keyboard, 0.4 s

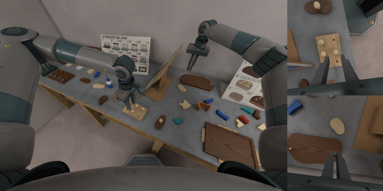R 346 443 610, 0 100 0, -91 0 42, 8. L -74 478 303, 0 100 0, -52 0 -86, 36. Base. Head 0 52. Camera 580, 0 79 62, 100 0 0

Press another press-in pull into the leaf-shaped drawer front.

R> x8 L> d1 f1 s1
